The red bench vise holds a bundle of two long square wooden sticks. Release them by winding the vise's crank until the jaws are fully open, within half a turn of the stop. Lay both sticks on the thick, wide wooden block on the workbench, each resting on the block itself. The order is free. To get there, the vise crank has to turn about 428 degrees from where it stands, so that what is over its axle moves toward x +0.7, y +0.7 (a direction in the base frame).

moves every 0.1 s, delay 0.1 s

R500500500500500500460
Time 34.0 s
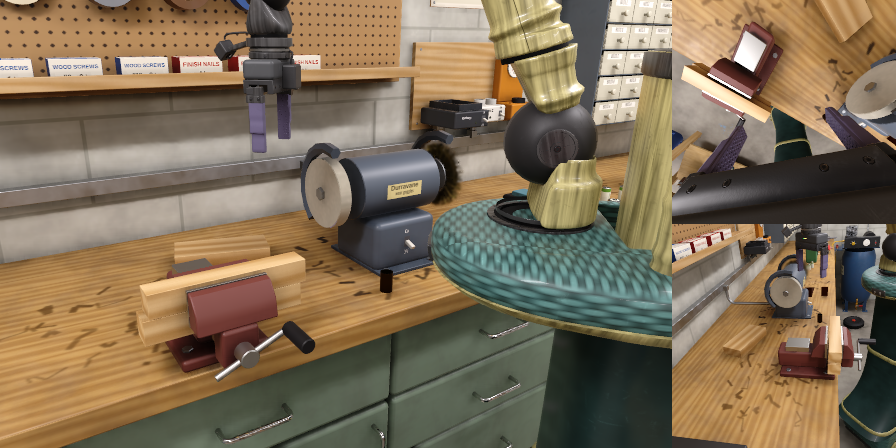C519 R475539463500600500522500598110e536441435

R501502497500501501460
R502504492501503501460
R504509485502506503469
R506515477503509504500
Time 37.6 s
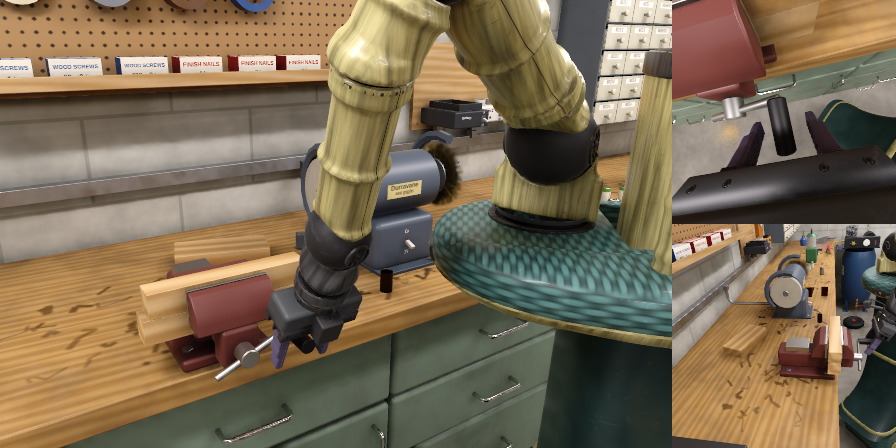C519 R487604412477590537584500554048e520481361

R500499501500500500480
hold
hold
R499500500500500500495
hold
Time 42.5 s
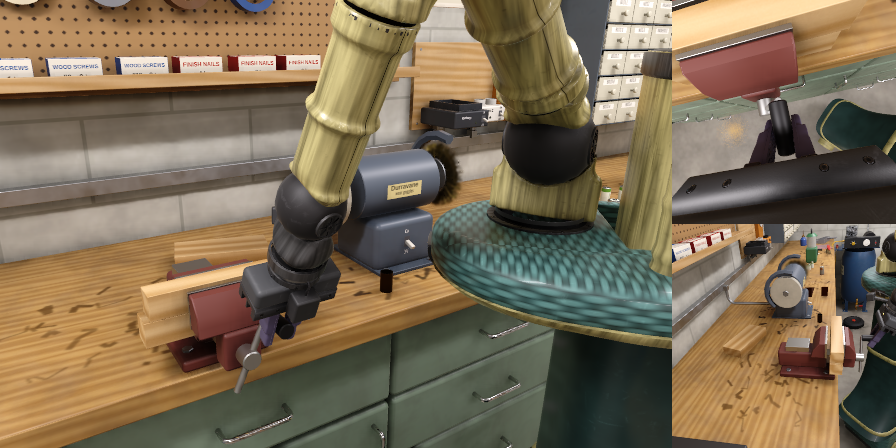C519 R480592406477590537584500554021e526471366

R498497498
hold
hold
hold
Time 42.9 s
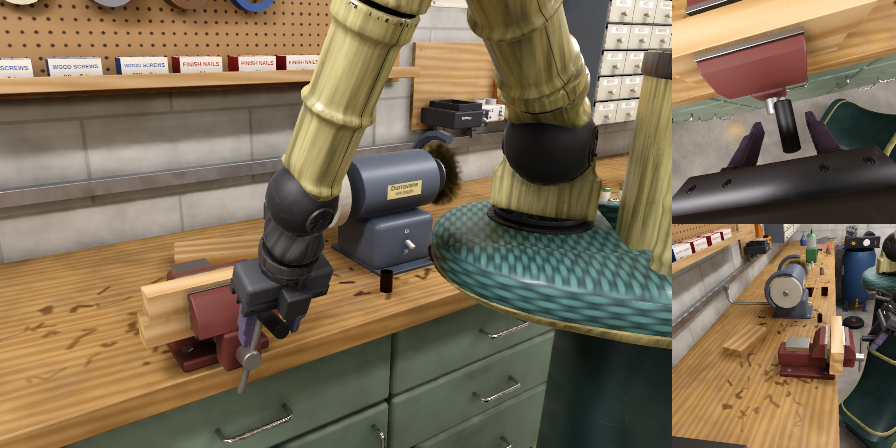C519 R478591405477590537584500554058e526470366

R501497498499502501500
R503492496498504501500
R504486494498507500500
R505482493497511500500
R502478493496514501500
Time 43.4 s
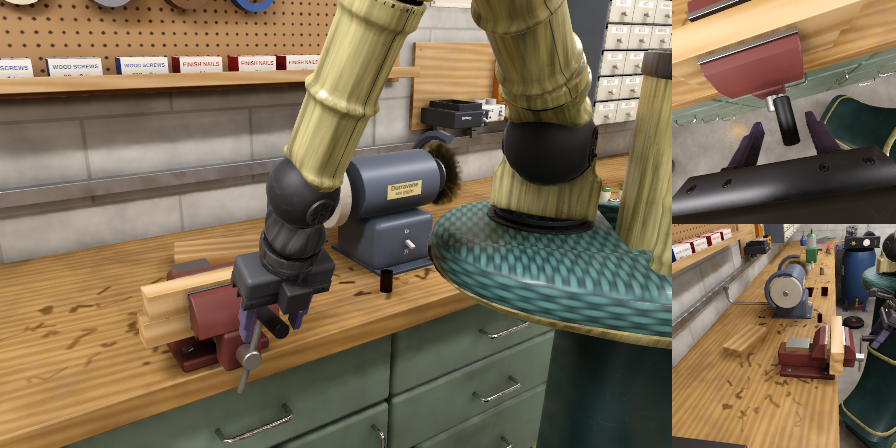C519 R479588403478591537587501549058e528467367

R498477496495516501506
R493480500495517501500
R488484503495517501500
R485488506494517501500
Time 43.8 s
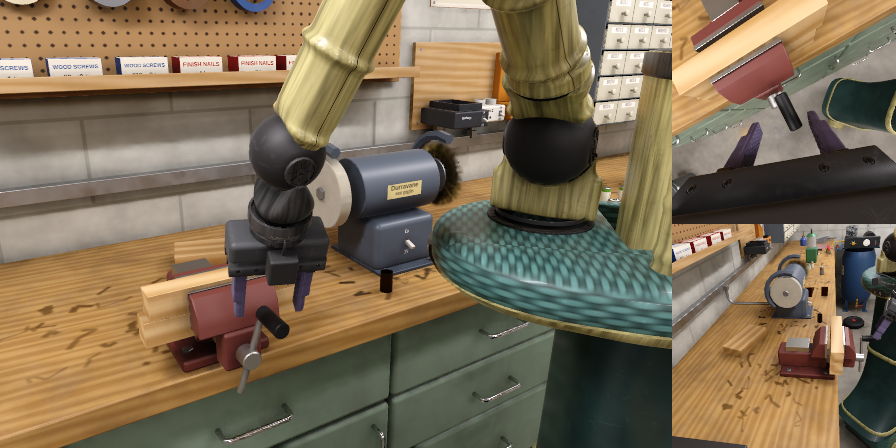C519 R478579401485593534596505527064e531460373

R484492507494518502500e486496518
R483494507495518502500
R483496507495517501500
R483497507494517501500
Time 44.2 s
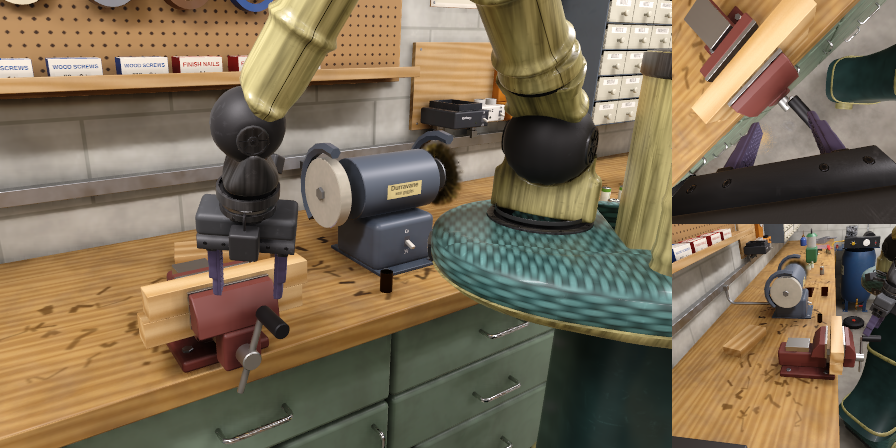C519 R472575404491595530600509501064e526459380

R483497507494517501500
R483497507495517501500
R483497507495517502500
R483498507494517502500
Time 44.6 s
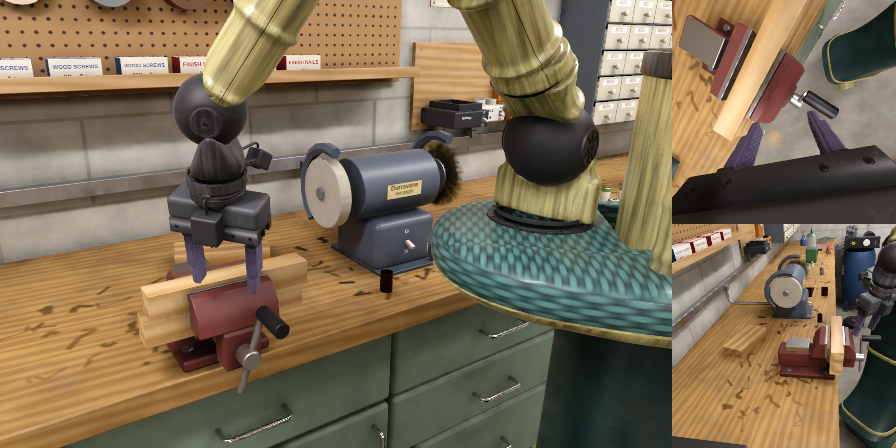C519 R464573407497597523596509475064e520460385

R484498507494518501500
R483498507495518501500
R483499506495517502500
R483500506494517502500
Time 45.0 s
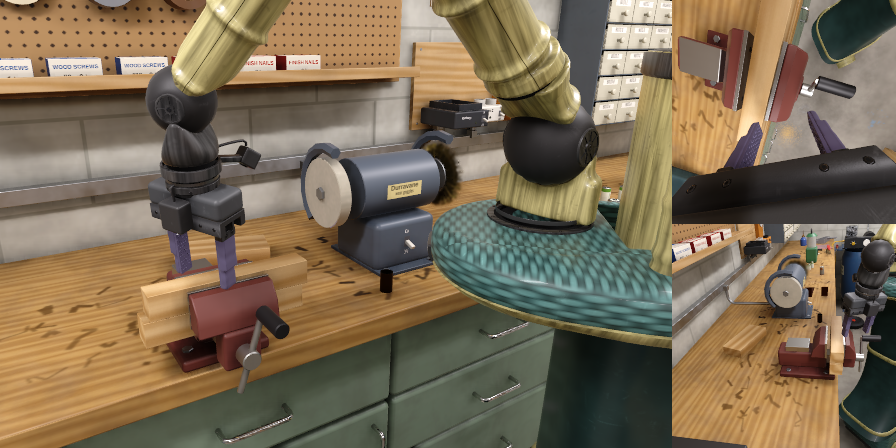C519 R457573410500599515586508449064e514462388

R483500507494517501500
R482501507495517501500
R483502506495517501500
R485502506495515502500
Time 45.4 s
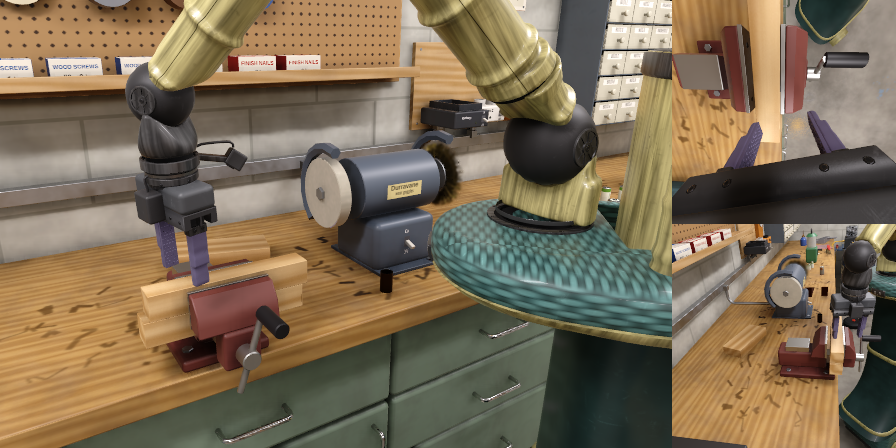C519 R449573413501600507570504429064e508466392

R488502505496512502500
R492502504497508501500
R494502502498505500500
R497501501499503500500
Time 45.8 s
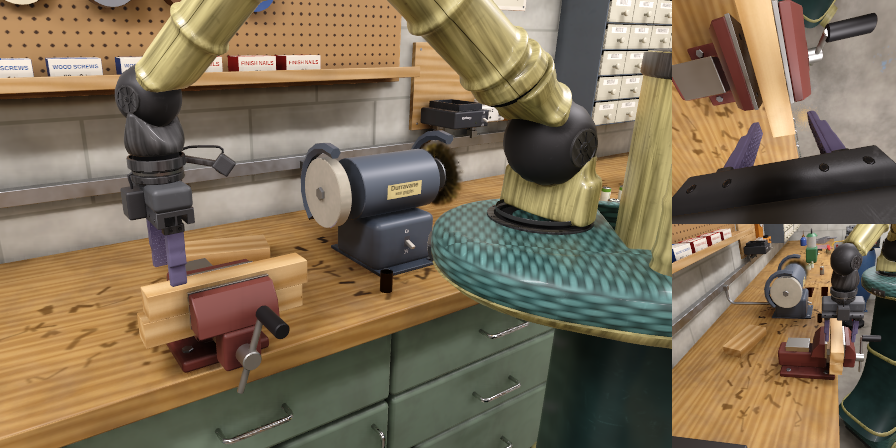C519 R444574415500600501556501417064e504468395

hold
hold
hold
R499507501
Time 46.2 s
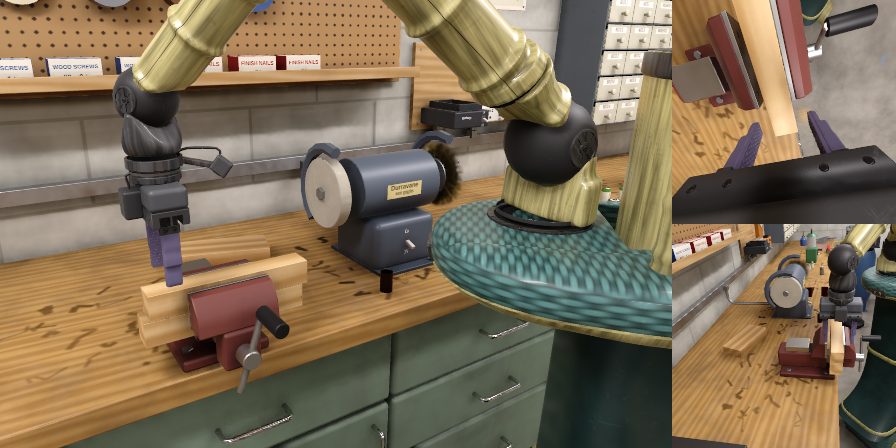C519 R443574415500600500554500416064e503469396

R499516503
R499524503500501500500
R499527502
R500522501
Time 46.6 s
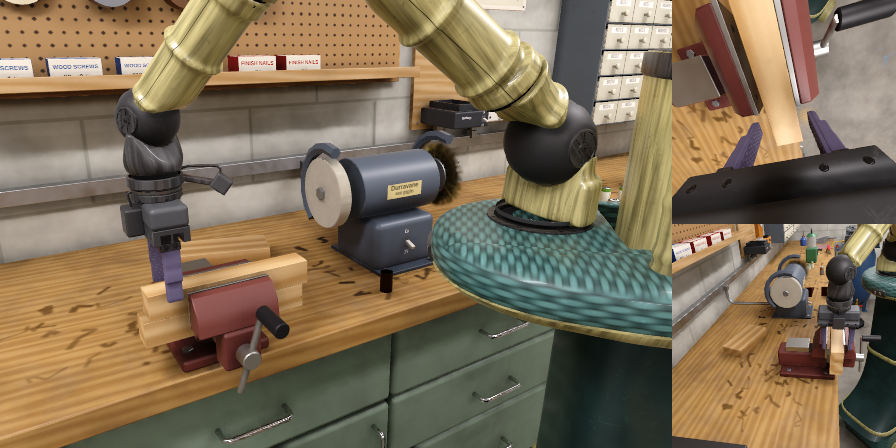C519 R443582416500600500553500415064e500472396

R500513501
R501506500
hold
hold
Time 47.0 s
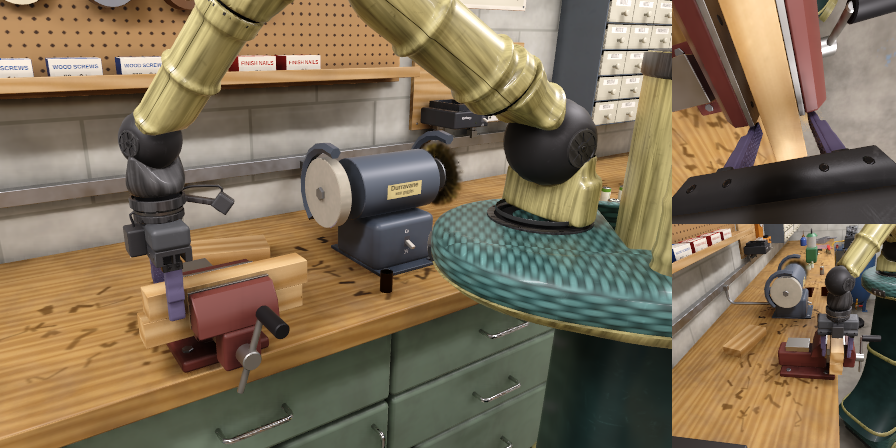C519 R443587416500600500553500415064e497476396

R500499500500500500460
R500499500500500500460
R500500500500500500460
R500500500500500500460
